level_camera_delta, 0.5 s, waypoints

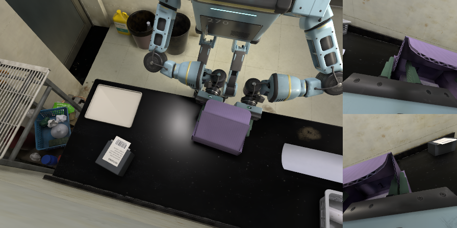R 84 842 316, -41 14 -90, -90 8 43, 2. L 255 843 255, -29 14 -95, -96 -6 28, 32. Base. Camera 941, -5 92 38, 100 5 0

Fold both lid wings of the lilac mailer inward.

R501502500500499500498 L525494546501500499500 B500500500
